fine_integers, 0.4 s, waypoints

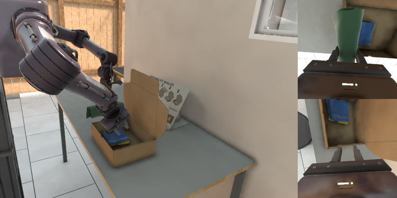R 380 -210 1000, 47 37 -80, 85 4 52, 36. L 401 82 983, 1 0 -100, 5 -100 0, 47. Base. Camera 52 -992 1461, 47 81 -34, 87 -48 6
37955,-21006,99997,18736,21764,9355,3569,40140,8171,98251,31369,761,79,4738,0,0,0

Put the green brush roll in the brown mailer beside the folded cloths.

37927,-21064,99992,18735,21763,9366,3569,40128,8116,98306,31378,767,88,4159,168,-1766,0
